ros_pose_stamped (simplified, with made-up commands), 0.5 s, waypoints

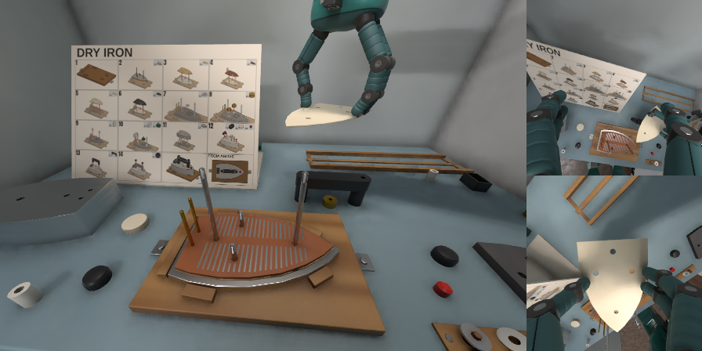R 470 -156 181, -3 -1 -100, -78 -63 3, 71, tips 0 -42 145, 12 46 147, -12 45 147. L 536 63 403, 48 -16 -86, -4 -99 16, 126, tips 0 75 145, 12 -74 147, -12 -74 147. Base. Head -8 32. Camera 196 -13 227, 84 -12 -53, -14 -99 0
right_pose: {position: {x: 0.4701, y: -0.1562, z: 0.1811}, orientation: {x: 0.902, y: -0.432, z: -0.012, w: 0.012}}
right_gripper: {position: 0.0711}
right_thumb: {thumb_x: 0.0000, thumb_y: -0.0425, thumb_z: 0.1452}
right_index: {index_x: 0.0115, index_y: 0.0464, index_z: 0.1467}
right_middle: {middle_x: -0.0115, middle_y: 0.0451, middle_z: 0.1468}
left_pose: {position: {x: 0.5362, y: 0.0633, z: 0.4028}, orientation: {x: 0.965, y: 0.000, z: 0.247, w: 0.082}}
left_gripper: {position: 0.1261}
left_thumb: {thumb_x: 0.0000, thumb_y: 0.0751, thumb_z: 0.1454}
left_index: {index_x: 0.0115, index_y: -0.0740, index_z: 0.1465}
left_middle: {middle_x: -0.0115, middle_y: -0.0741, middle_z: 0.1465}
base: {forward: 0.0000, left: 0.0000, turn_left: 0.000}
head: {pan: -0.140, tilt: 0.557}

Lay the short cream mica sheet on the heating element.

right_pose: {position: {x: 0.4425, y: -0.1234, z: 0.1828}, orientation: {x: 0.989, y: -0.148, z: -0.008, w: 0.015}}
right_gripper: {position: 0.0574}
right_thumb: {thumb_x: 0.0000, thumb_y: -0.0077, thumb_z: 0.1362}
right_index: {index_x: 0.0115, index_y: 0.0186, index_z: 0.1426}
right_middle: {middle_x: -0.0115, middle_y: 0.0174, middle_z: 0.1426}
left_pose: {position: {x: 0.5363, y: 0.0633, z: 0.4026}, orientation: {x: 0.965, y: 0.000, z: 0.247, w: 0.082}}
base: {forward: -0.0005, left: 0.0001, turn_left: 0.000}
head: {pan: -0.141, tilt: 0.556}
